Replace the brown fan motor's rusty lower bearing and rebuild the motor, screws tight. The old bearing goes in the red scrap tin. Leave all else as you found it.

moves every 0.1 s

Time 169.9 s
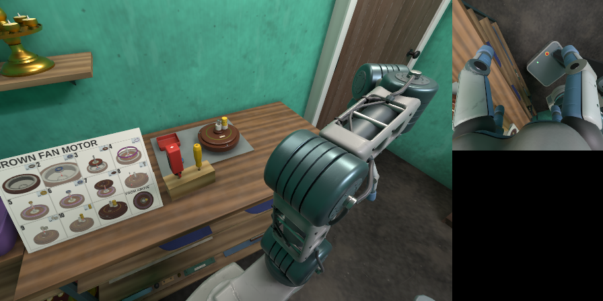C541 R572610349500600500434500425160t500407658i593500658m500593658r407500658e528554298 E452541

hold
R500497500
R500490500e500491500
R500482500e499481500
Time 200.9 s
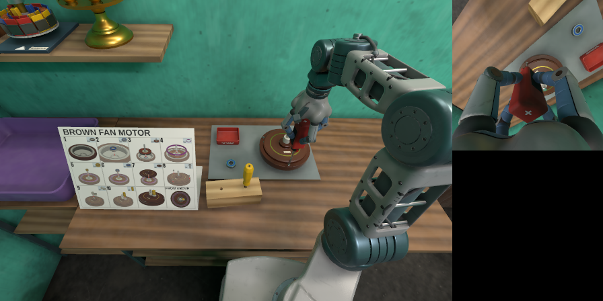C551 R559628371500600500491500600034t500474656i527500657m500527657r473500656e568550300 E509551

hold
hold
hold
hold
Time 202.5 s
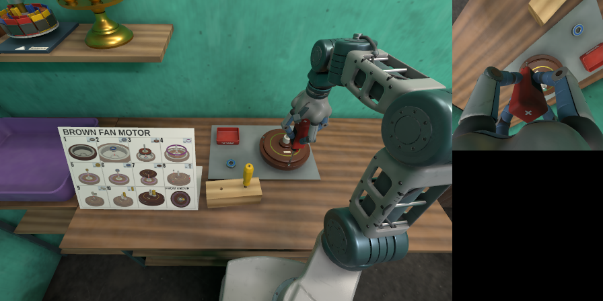C551 R559628371500600500491500600034t500474656i527500657m500527657r473500656e568550300 E509551

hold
R500504500
R500498500
R501488500
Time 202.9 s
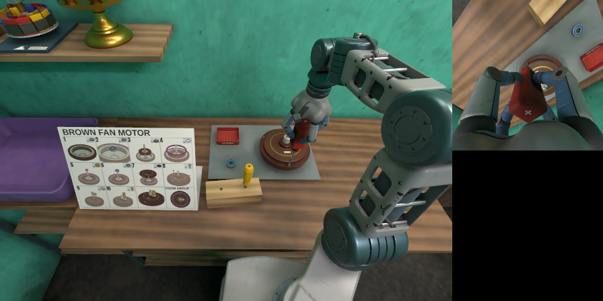C551 R559627370500600500491500600034t500474656i527500657m500527657r473500656e568550300 E509551

R504479502
R515481510
R525490520
R532496529
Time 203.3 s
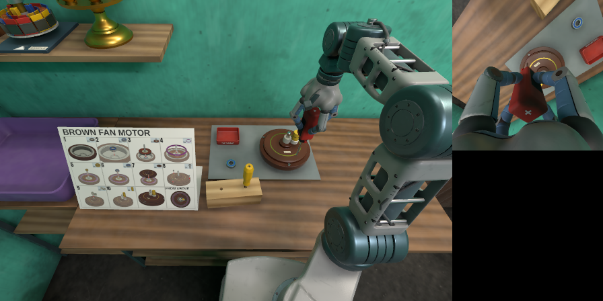C551 R567621376500600500491500600034t500474656i527500657m500527657r473500656e569551303 E509551

R533497535
R529498541
R523499544
R515499543
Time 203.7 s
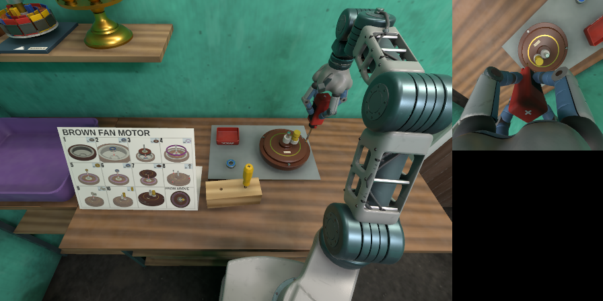C551 R578620393500600499491501600034t500474656i527500657m500527657r473500656e572557320 E509551

R509498539
R504500529
R501503519e491510519
R500505510e489502510
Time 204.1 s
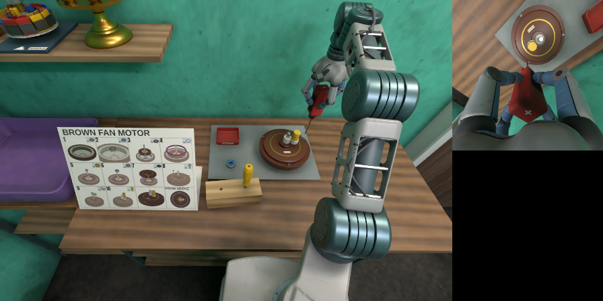C551 R580621405500600499491501600034t500474656i527500657m500527657r473500656e570565334 E509551

R499505505e492499504
R500504502
hold
hold
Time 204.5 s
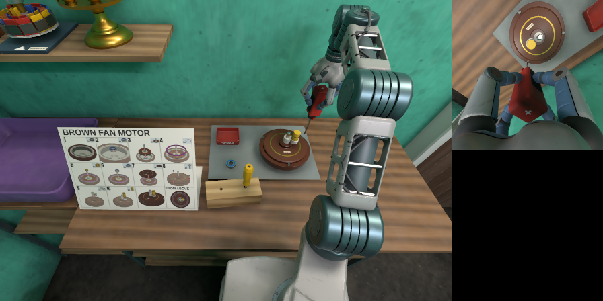C551 R580623406500600500491500600034t500474656i527500657m500527657r473500656e568565335 E509551

hold
hold
hold
R499503500
R498507500
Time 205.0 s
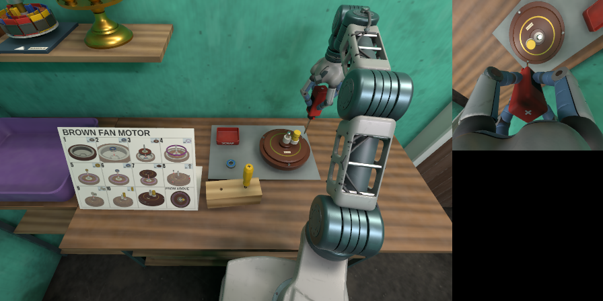C551 R580623406500600500491500600034t500474656i527500657m500527657r473500656e568565335 E509551

R498510500
R499510500
R500510500
R500510500
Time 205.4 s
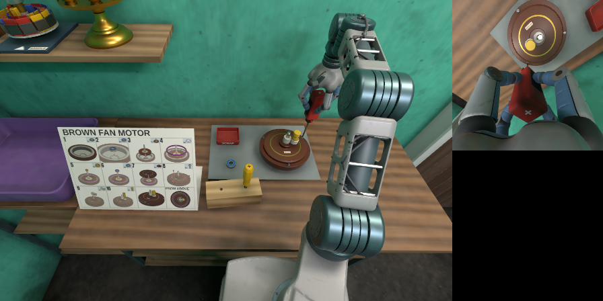C551 R580628406500600500491500600034t500474656i527500657m500527657r473500656e568565335 E509551

R500508500
R500509500
R500509501
hold
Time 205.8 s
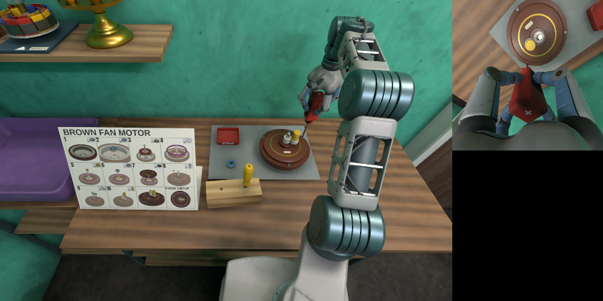C551 R580629406500600501491499600034t500474656i527500657m500527657r473500656e569565335 E509551

hold
hold
hold
hold
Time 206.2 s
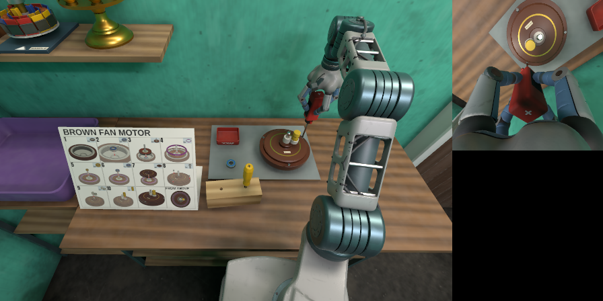C551 R580629406500600501491499600034t500474656i527500657m500527657r473500656e569565335 E509551

hold
hold
hold
hold
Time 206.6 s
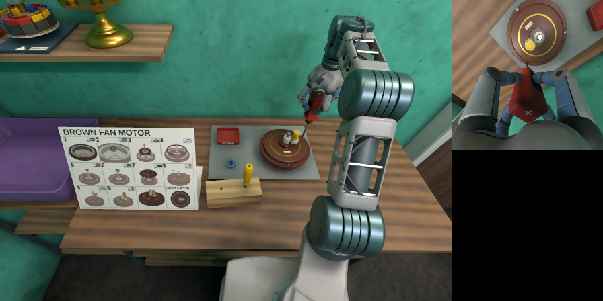C551 R580629406500600501491499600034t500474656i527500657m500527657r473500656e569565335 E509551

R500508501
hold
hold
hold
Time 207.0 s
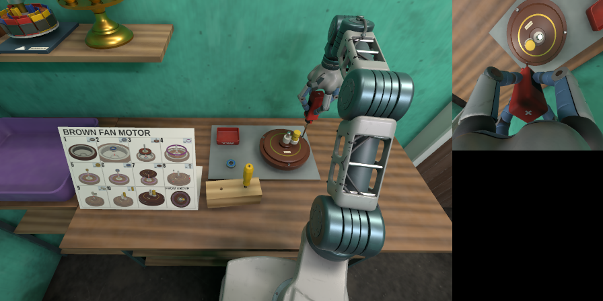C551 R580629406500600501491500600034t500474656i527500657m500527657r473500656e568565335 E509551

R502508500
R503508500
hold
hold
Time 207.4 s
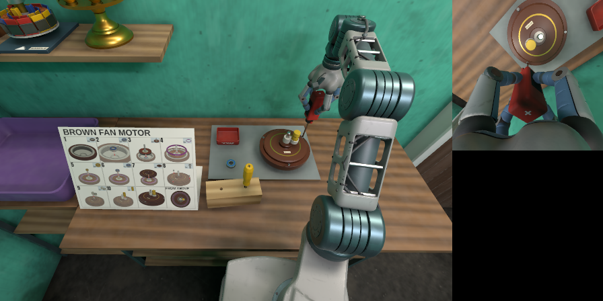C551 R580628406500600501491499600034t500474656i527500657m500527657r473500656e569565335 E509551

hold
R501509500
hold
hold
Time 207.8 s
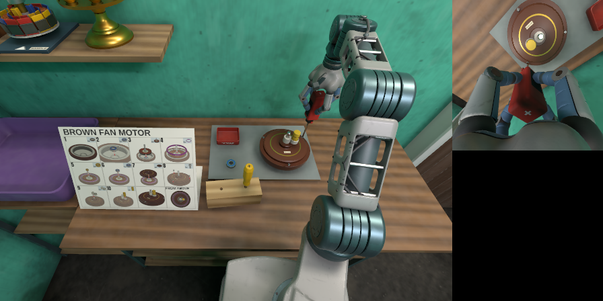C551 R580628406500600501491499600034t500474656i527500657m500527657r473500656e569565335 E509551

hold
hold
R501509501
hold
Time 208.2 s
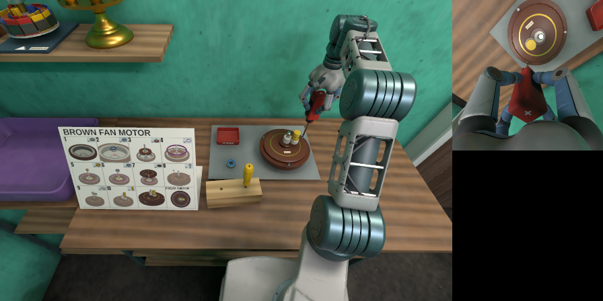C551 R581628406500600501491499600034t500474656i527500657m500527657r473500656e569565335 E509551

R500509500
hold
hold
hold
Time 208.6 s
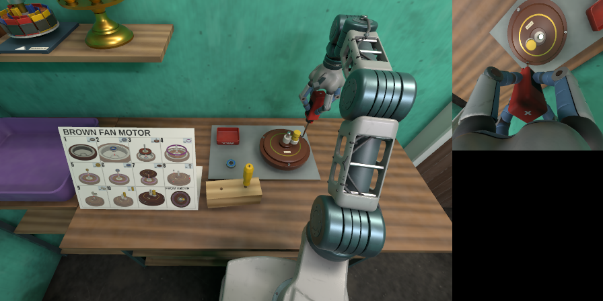C551 R581628406500600501491499600034t500474656i527500657m500527657r473500656e569565335 E509551

hold
hold
hold
hold
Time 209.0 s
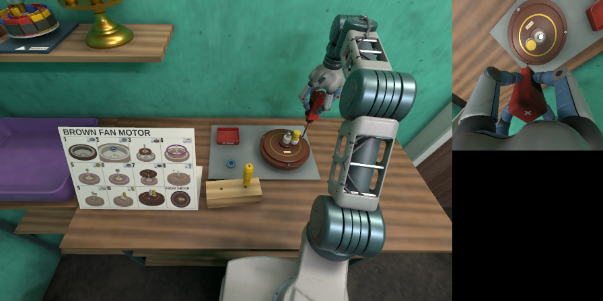C551 R580628406500600501491499600034t500474656i527500657m500527657r473500656e569565335 E509551

hold
hold
R501504501
R500498501
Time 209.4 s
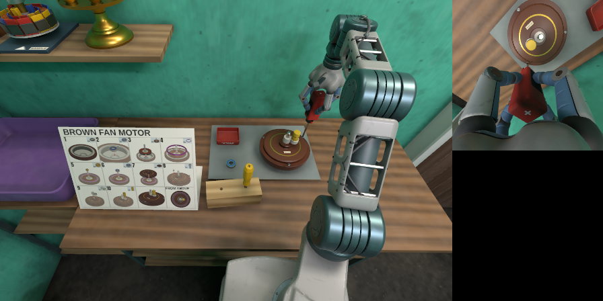C551 R581628406500600500491500600034t500474656i527500657m500527657r473500656e569565335 E509551

R499488500
R495479499
R483480499
R470489501
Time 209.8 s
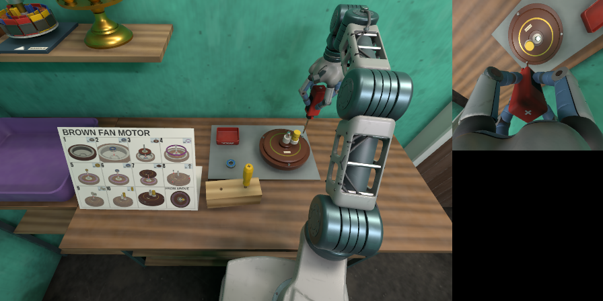C551 R577622406500600500491500600034t500474656i527500657m500527657r473500656e567564335 E509551

R458495502
R452497500
R449498500
R450498501
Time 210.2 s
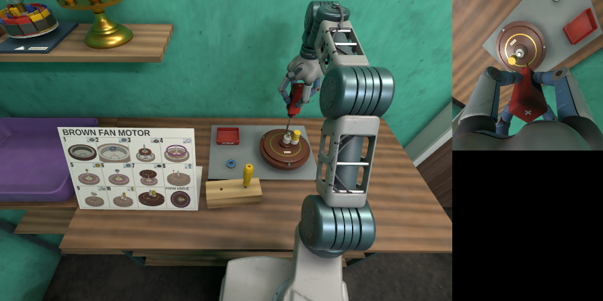C551 R558621406500600500491500600034t500474656i527500657m500527657r473500656e557563334 E509551

R457498501
R465498500
R475500500
R484502500
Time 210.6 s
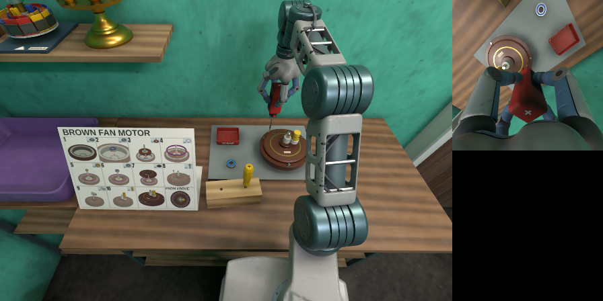C551 R542621406500600500491500600034t500474656i527500657m500527657r473500656e549563335 E509551

R492504500
R496505500
R498504500
hold
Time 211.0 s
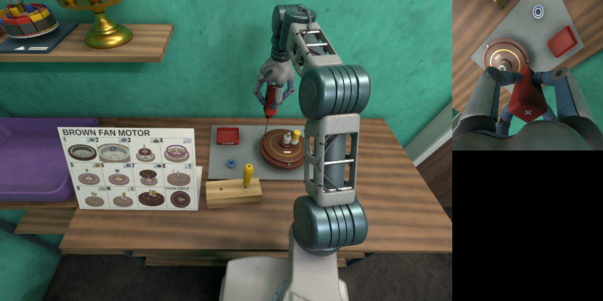C551 R540623406500600500491500600034t500474656i527500657m500527657r473500656e549563335 E509551

hold
hold
hold
hold
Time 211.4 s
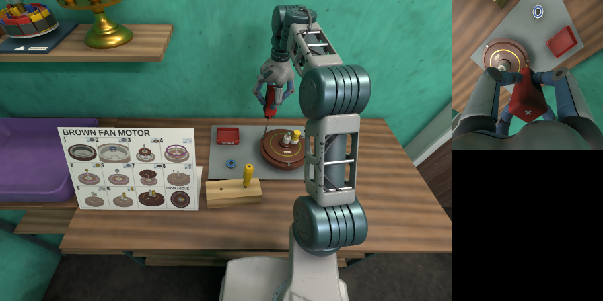C551 R540623406500600500491500600034t500474656i527500657m500527657r473500656e549563335 E509551

R500503499
R499507499
R499509499
R499510499
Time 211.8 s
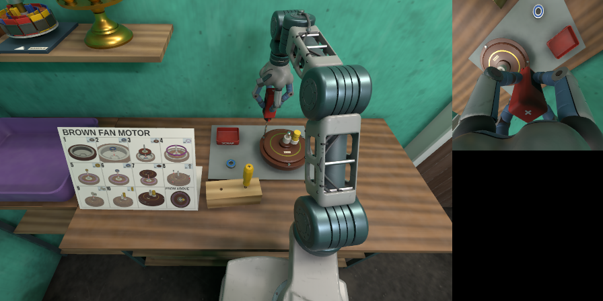C551 R539626406500600500491500600034t500474656i527500657m500527657r473500656e549563335 E509551

R499510499
R500509500
R500508500
R501508500
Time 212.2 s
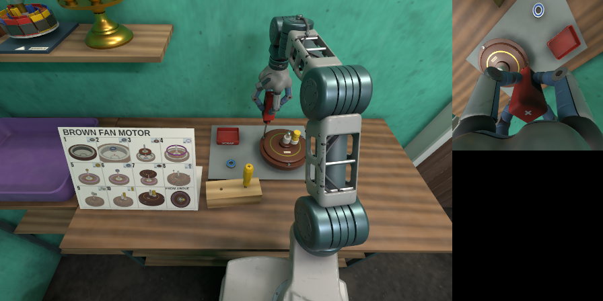C551 R539629406500600500491500600034t500474656i527500657m500527657r473500656e549563335 E509551

hold
R500508500
hold
hold
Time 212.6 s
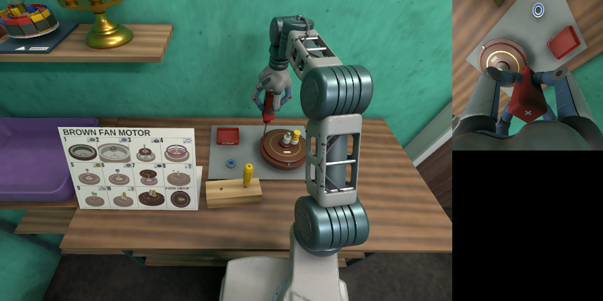C551 R539629406500600501491499600034t500474656i527500657m500527657r473500656e549563335 E509551

hold
hold
hold
hold
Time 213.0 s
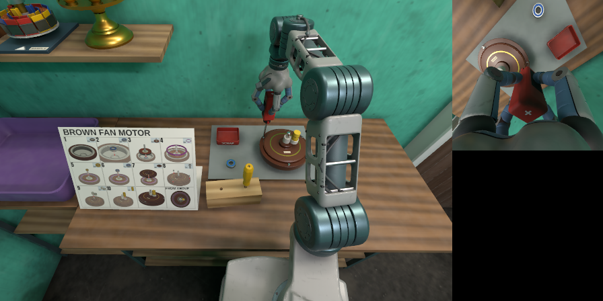C551 R539629406500600501491499600034t500474656i527500657m500527657r473500656e549562335 E509551

hold
hold
R500509501
R500508501
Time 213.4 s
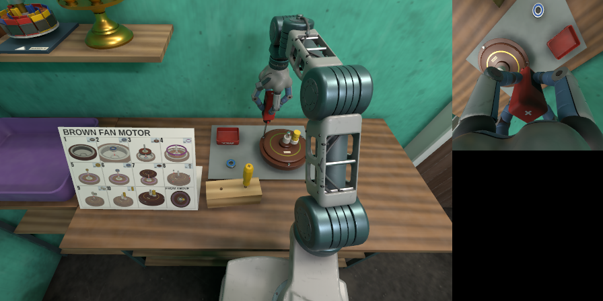C551 R539629406500600501491499600034t500474656i527500657m500527657r473500656e549563335 E509551

hold
hold
hold
hold
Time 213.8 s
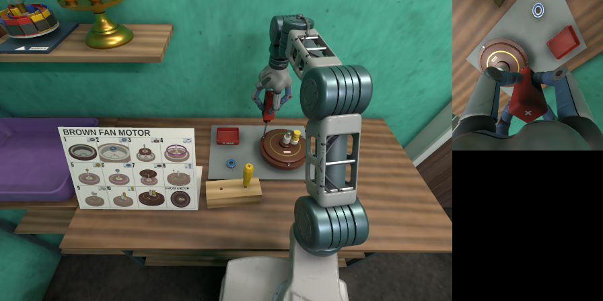C551 R539628406500600501491499600034t500474656i527500657m500527657r473500656e549563335 E509551

hold
R501508500
hold
hold
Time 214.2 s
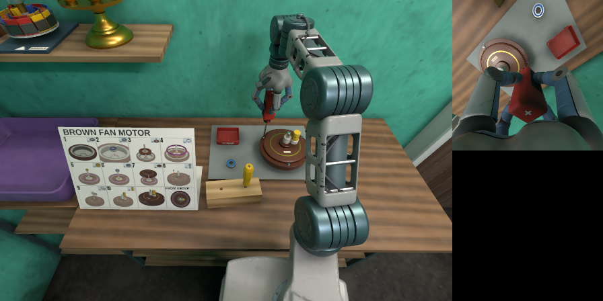C551 R539628406500600501491499600034t500474656i527500657m500527657r473500656e549562335 E509551

hold
hold
R500509501
hold
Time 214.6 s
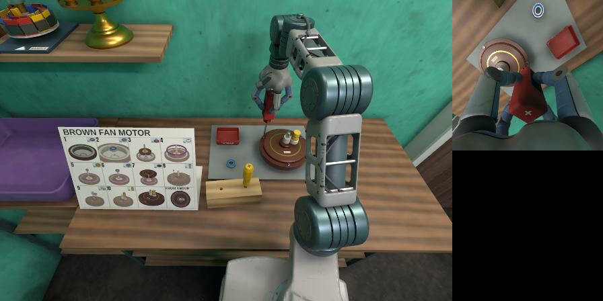C551 R539628406500600501491499600034t500474656i527500657m500527657r473500656e549563335 E509551

hold
hold
hold
hold
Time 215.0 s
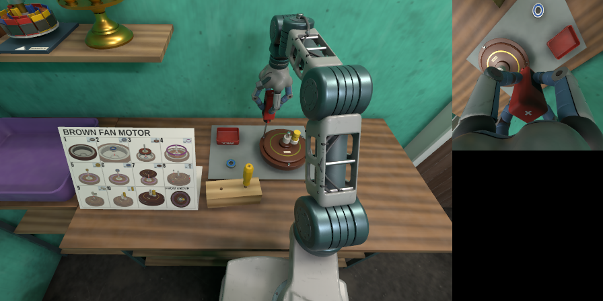C551 R539628406500600501491499600034t500474656i527500657m500527657r473500656e549563335 E509551

hold
hold
hold
hold
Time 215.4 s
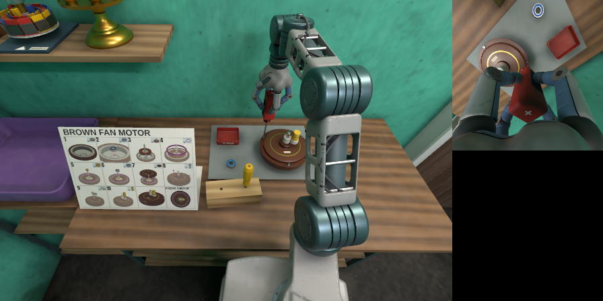C551 R539628406500600501491499600034t500474656i527500657m500527657r473500656e549563335 E509551

hold
hold
R500503500
R500496500
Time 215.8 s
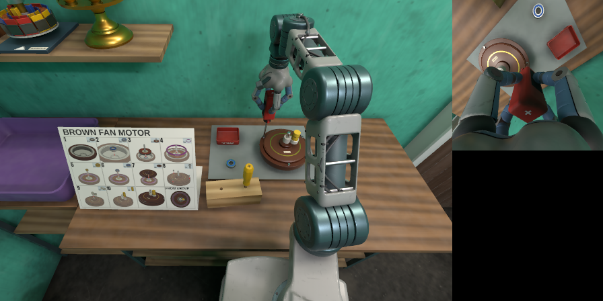C551 R539628406500600500491500600034t500474656i527500657m500527657r473500656e549563335 E509551

R498486498
R496476493500498500500
R490480484500487500500
R484490476500474500500
